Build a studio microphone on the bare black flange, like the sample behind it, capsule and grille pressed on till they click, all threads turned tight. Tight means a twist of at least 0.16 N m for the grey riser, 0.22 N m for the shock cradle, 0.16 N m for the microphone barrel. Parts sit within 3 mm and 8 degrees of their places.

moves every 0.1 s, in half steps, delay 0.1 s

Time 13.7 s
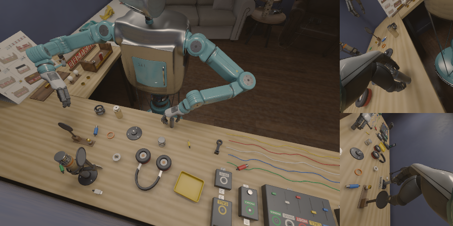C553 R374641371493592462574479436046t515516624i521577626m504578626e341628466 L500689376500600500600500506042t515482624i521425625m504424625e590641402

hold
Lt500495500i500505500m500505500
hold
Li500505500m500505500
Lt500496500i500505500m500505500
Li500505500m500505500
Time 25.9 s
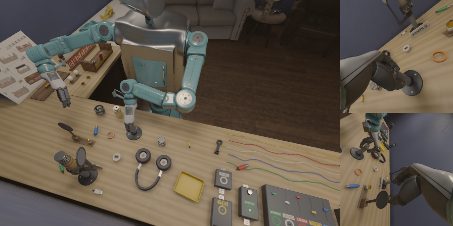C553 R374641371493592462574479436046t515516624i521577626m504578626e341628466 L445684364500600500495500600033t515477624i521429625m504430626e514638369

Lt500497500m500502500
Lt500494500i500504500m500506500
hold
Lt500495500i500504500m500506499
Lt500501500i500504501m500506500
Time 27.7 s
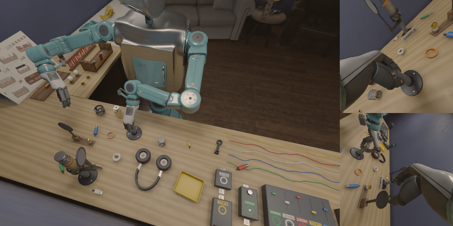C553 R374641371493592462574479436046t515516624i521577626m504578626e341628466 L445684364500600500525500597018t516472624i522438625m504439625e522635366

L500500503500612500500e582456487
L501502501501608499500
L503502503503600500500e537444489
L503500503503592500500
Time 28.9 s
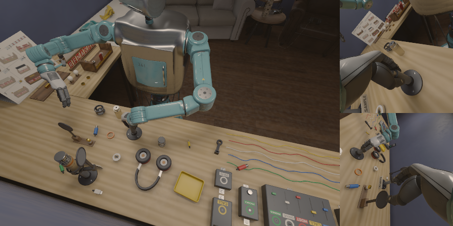C553 R374641371493592462574479436046t515516624i521577626m504578626e341628466 L446684364500600500577500436018t516472624i522438626m504439625e530626363

L501500499501612499500e382490517
L501500499500612497500
L501500499499614499500
L501500499499614499500
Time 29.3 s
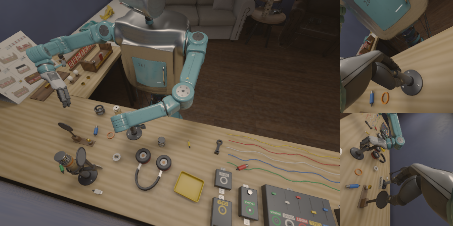C553 R374641371493592462574479436046t515516624i521577626m504578626e341628466 L446684364499600500507500400018t517472624i522438626m504439625e507625366

L500500497500614497500e405478548
L499500499500586497500
L499500499499540499500
L500500500499510499500
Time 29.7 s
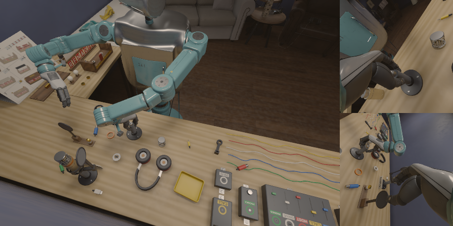C553 R374641371493592462574479436046t515516624i521577626m504578626e341628466 L446684364500600501436500423018t517472624i522438626m504439625e489622374

hold
Lt500478493m500509496
Lt500489497i499508498m500505498
Lt500501500i500499500m501500500
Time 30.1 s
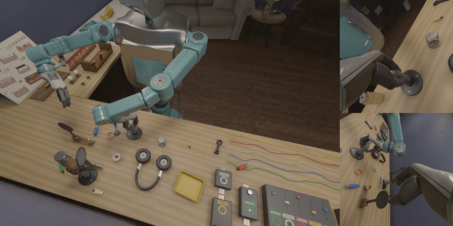C553 R374641371493592462574479436046t515516624i521577626m504578626e341628466 L446684364500600500433500426018t516472624i522438626m504439625e488622375

L500500500500492500500m501499500
L500500500500482500500t500501500i500499500m500498500
L500500500500458500500t500501500i500498500m500498500
L500500500500426500500t500503500i500497500m500497500
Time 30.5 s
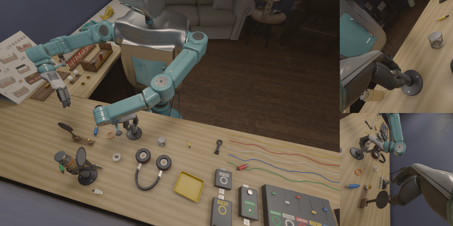C553 R374641371493592462574479436046t515516624i521577626m504578626e341628466 L446684364500600500441500420023t516474625i522436626m504437626e489622374

L500500500500404500500t499506500i500493500m500493500e577512461
L500500500500396500500t499504500i499495500
L499500501500394500500t499500500
L499500501501394501500e612512472
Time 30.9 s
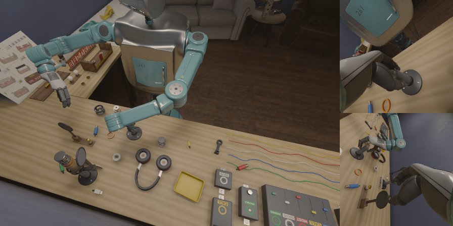C553 R374641371493592462574479436046t515516624i521577626m504578626e341628466 L446684364501600499506499400034t516479625i521430626m504430626e504625367

L500500503501396501500
L501500501501396501500
L499500501500400503500e592492494
L499500501500404503500
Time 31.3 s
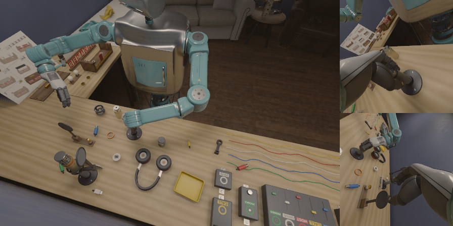C553 R374641371493592462574479436046t515516624i521577626m504578626e341628466 L446684364501600500573499432032t515477625i521429626m504429626e526627363

L499498501500410500500
L499500501501416501500e540486500
L499500499501420501500
L500502500501420501500
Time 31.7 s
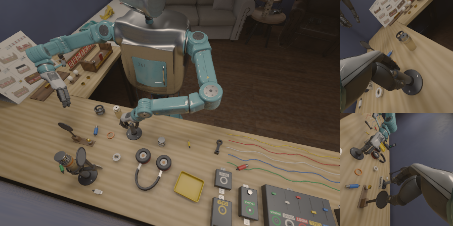C553 R374641371493592462574479436046t515516624i521577626m504578626e341628466 L445684364500600500599500489032t515477625i521429626m504429626e539622362

L500500500500418500500
L497500500500412500500
L497498497500402500500
L497498497499396501500
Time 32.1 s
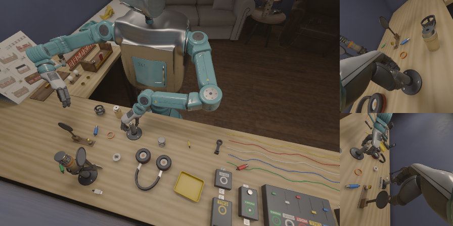C553 R374641371493592462574479436046t515516624i521577626m504578626e341628466 L445684364501600501587499549032t515477625i521429626m504429626e539627364

L499498496499394501500
L500500497500394500500e414536515
L500502497499394499500
L500500500499408499500e413518520
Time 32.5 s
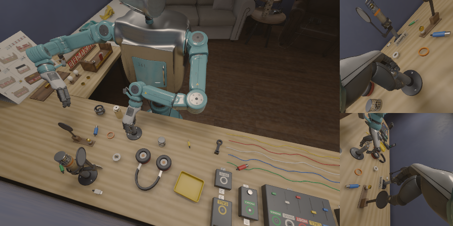C553 R374641371493592462574479436046t515516624i521577626m504578626e341628466 L445684364499600501538499593032t515477625i521429626m504429626e526636366

L501500501500446497500
hold
hold
hold
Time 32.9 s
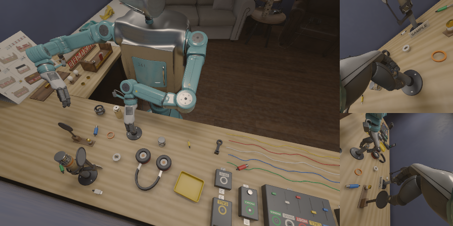C553 R374641371493592462574479436046t515516624i521577626m504578626e341628466 L445684364500600500496500600032t515477625i521429626m504429626e515639369

L499500501500500500500t500495500i500506500m500505500
Lt500494500i500507500m500506500
L500500500t500494500i500507500m500506500
Lt500499500i500507500m500506500
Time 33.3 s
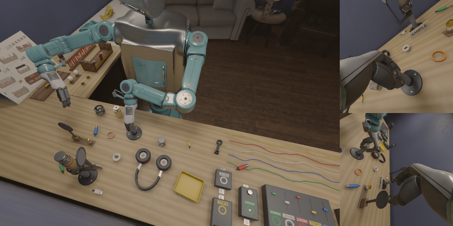C553 R374641371493592462574479436046t515516624i521577626m504578626e341628466 L445684364500600500496500600023t515473625i521435626m504434626e515639369

Li500502499m500506499
Lt500496499i500505498m500501499
Lt501486496i500509497m500502498
Lt502478494i499514496m500505498
L500500500500506500500t502478493i499515495m500506497
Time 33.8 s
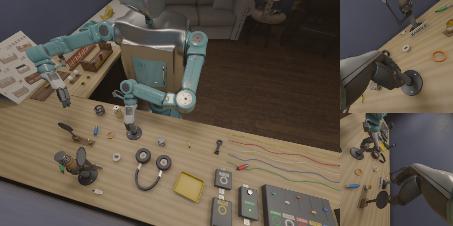C553 R374641371493592462574479436046t515516624i521577626m504578626e341628466 L445684364500600500496500600020t515473625i521437626m504437625e515639369

L500500500500528500500i499515495
L500500500500554500500m500507497e547478482
L500500500500582500500i499516495
L500500500500602500500t502477492i498517494
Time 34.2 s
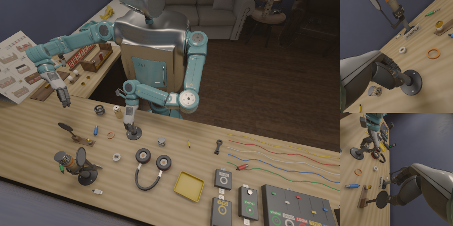C553 R374641371493592462574479436046t515516624i521577626m504578626e341628466 L445684364500600500516500599018t516471624i522437626m504437625e519637367

L500500500500612500500t502476492e589458483
L500500500500612500500
L503502500501604501500
L503502500501598501500e528440489
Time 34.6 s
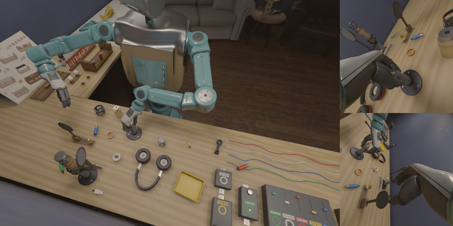C553 R374641371493592462574479436046t515516624i521577626m504578626e341628466 L445684364501600500580499560018t516471624i520438626m503438625e536628364

L501502499501588501500
L501500499500578500500
L500500497500572500500
L500500497500576500500e476520501
